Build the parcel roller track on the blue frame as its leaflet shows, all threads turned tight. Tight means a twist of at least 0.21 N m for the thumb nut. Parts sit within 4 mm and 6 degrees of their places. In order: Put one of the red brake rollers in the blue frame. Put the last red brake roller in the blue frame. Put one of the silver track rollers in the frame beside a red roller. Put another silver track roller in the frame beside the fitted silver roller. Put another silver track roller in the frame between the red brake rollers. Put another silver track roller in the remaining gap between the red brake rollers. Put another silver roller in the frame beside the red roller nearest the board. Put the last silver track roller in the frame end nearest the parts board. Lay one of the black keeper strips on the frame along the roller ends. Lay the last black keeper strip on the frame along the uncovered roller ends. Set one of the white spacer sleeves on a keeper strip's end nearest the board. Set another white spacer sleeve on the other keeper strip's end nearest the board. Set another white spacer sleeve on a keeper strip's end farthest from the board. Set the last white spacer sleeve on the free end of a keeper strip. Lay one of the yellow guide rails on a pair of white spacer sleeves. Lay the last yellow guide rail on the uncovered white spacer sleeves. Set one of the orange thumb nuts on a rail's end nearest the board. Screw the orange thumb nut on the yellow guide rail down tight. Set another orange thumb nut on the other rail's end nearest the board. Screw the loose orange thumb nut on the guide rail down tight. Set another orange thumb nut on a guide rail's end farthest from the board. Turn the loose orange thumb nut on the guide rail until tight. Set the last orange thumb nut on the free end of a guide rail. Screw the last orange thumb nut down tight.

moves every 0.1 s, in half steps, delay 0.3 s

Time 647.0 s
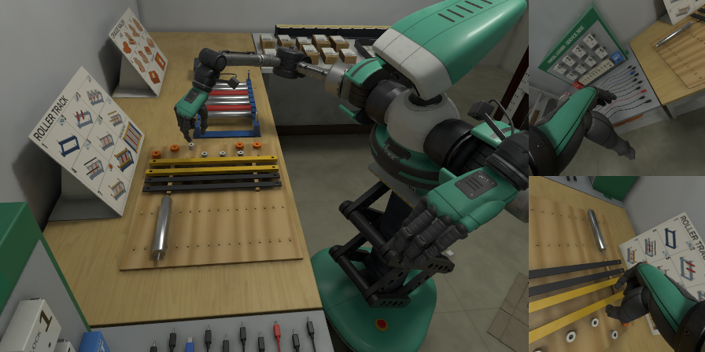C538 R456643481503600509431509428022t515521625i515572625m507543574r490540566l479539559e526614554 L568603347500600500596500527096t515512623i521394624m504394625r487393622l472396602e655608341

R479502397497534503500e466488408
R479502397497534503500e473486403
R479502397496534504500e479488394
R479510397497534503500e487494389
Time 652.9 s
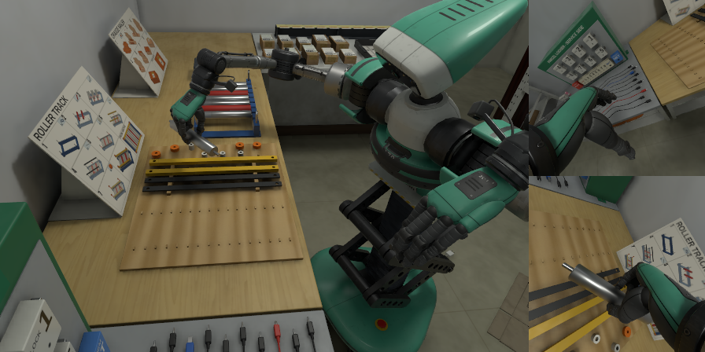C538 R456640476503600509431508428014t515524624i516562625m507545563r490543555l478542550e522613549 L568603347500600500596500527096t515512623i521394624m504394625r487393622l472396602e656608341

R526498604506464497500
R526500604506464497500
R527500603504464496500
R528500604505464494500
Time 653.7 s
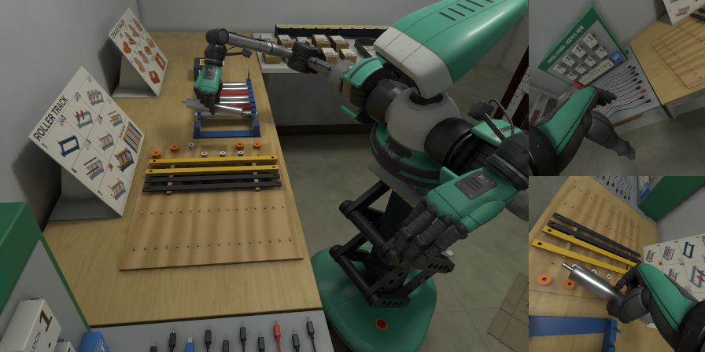C538 R467640521500599516479516404014t515524624i515562625m507545563r490543555l478542550e541613569 L568603347500600500596500527096t515512623i521394624m504394625r487393622l472396602e656608341

R519548573506476497500
R514556552506482497500
R508556529503490497500
R503546514501496499500
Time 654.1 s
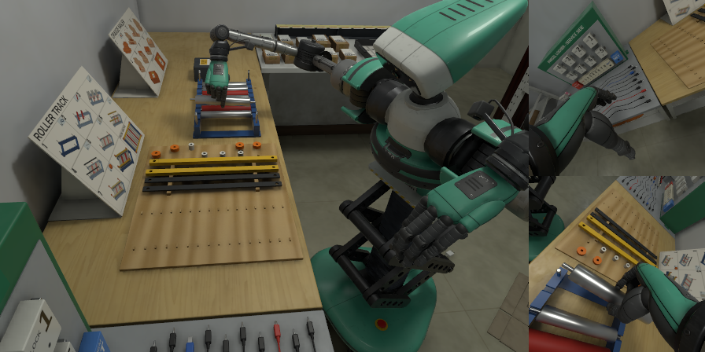C538 R472646541499598518503518402014t515524624i516562625m507545563r490543555l478542550e547613573 L568603347500600500596500527096t515512623i521394624m504394625r487393622l472396602e656608341

R502534504
R503520500
hold
hold
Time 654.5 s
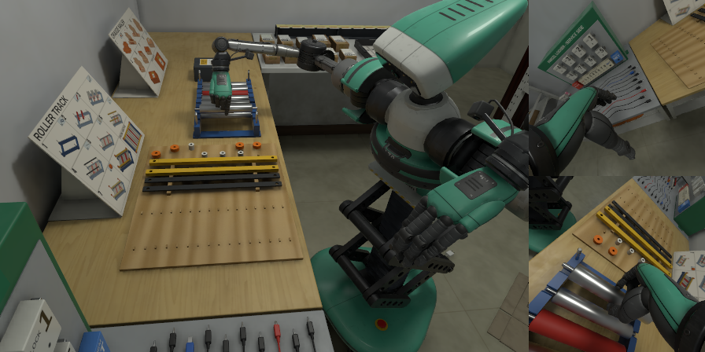C538 R474657547499598519510519402014t515524624i516562625m507545563r490543555l478542550e549613575 L568603347500600500596500527096t515512623i521394624m504394625r487393622l472396602e656608341

R500498500
hold
hold
hold
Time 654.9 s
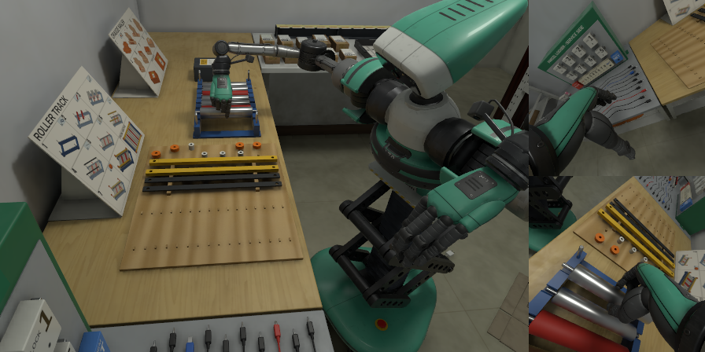C538 R474659547499598519510519402014t515524624i515562625m507545563r490543555l478542550e550613575 L568603347500600500596500527096t515512623i521394624m504394625r487393622l472396602e656608341

hold
R501512499
R501526499
R501530499
R501528499
R500524500
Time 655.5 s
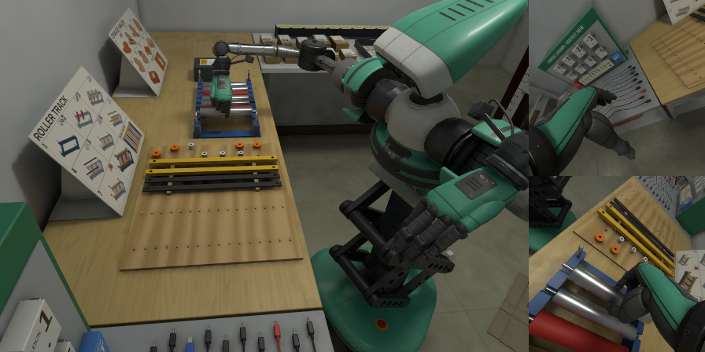C538 R474660547499598519510519402014t515524624i516562625m507545563r490543555l478542550e550613575 L568603347500600500596500527096t515512623i521394624m504394625r487393622l472396602e656608341

R501518501
R501510501
Rt503523494
hold
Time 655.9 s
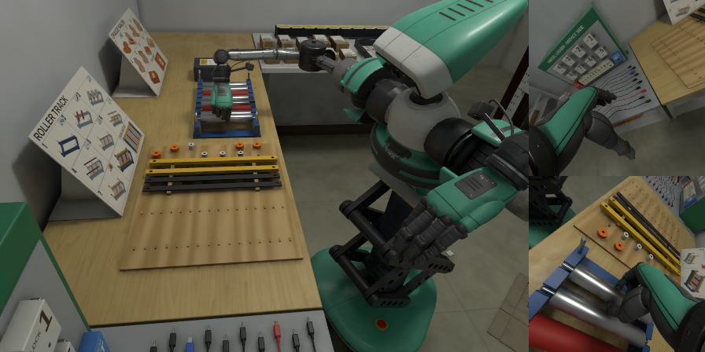C538 R474666547499598519510519402014t515524624i515562625m507545563r490543555l478542550e550613575 L568603347500600500596500527096t515512623i521394624m504394625r487393622l472396602e656608341

R500498500
hold
hold
Rt502514497i502486496
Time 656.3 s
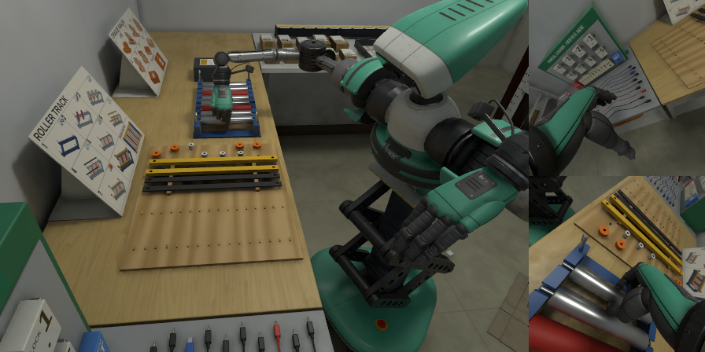C538 R474668547499598519510519402014t515525624i515563625m507545563r490543555l478542550e550613575 L568603347500600500596500527096t515512623i521394624m504394625r487393622l472396602e656608341

Rt500502500i500498500
R501498499t500499500i500501500
Rt500498500i500501500
Rt500498499i500502499
Rt500497500i500502500
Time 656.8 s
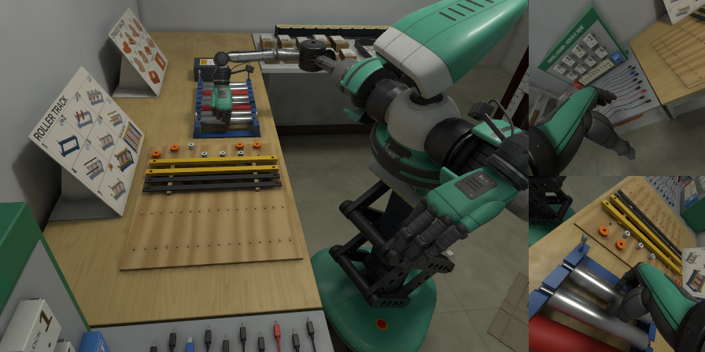C538 R474668547499598519510519402015t515524625i515564626m507545563r490543555l478542550e550613575 L568603347500600500596500527096t515512623i521394624m504394625r487393622l472396602e656608341

Rt500494500i500508500m500499503r500498502l500499502
Ri500507500m500499507r500499504l500499503
Rt500494500i500505500m499498507r500498507l501498506
Rt500494500m499500506l501499504
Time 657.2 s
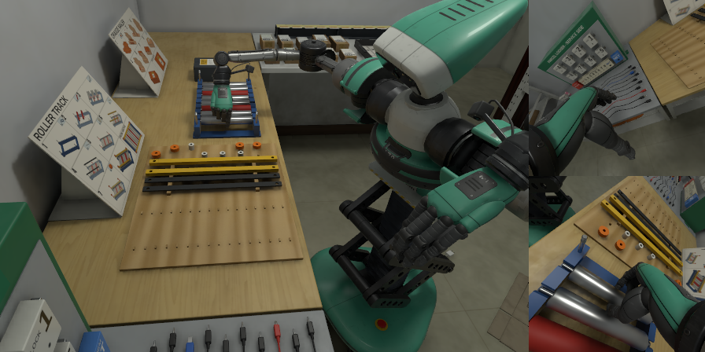C538 R474668546499598519510519402018t515523624i515566625m507545563r490543555l478542550e550613575 L568603347500600500596500527096t515512623i521394624m504394625r487393622l472396602e656608341

Rt500493500m499500505
R500498500m500500502r500500502l500500502
R500498497t500493501m500500502r500500502
R500496497t500493501m500501502
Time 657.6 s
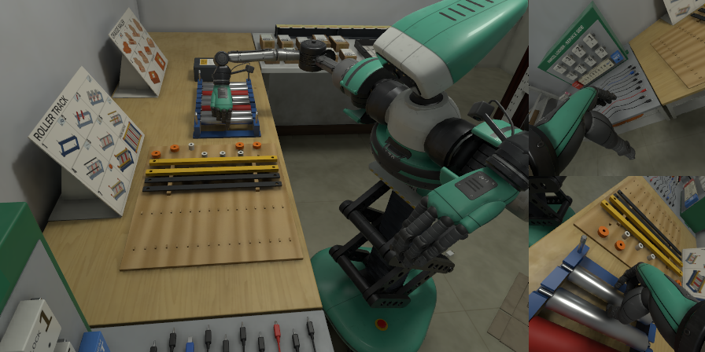C538 R474668546499598519510519402021t515522624i515572625m506543571r490541562l479540556e550613575 L568603347500600500596500527096t515512623i521394624m504394625r487393622l472396602e656608341

R501490499r500500502l500500502
R501482501
R500476503r500499501
R500468503t500497500r500499501
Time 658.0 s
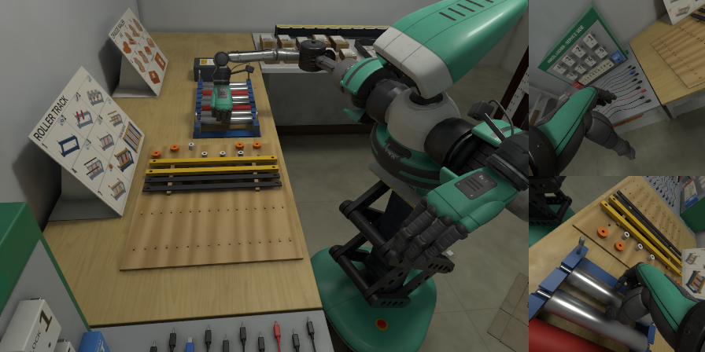C538 R474667545499598519510519402024t515519624i515573625m506543574r490541564l478540558e550613575 L568603347500600500596500527096t515512623i521394624m504394625r487393622l472396602e656608341

R500454500t500500501l501499501
R500438497t500505500
R500428489t500506500
R499426466497500500500t500505499
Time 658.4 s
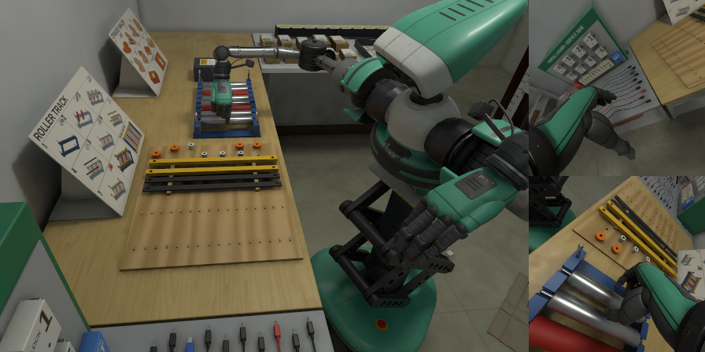C538 R474661546499598519510519402029t515515625i515573625m506544574r490540566l478540559e550613575 L568603347500600500596500527096t515512623i521394624m504394625r487393622l472396602e656608341

R498438438496500499500
R495466412494500497500
R494488395493500499500
R496500391492500500500
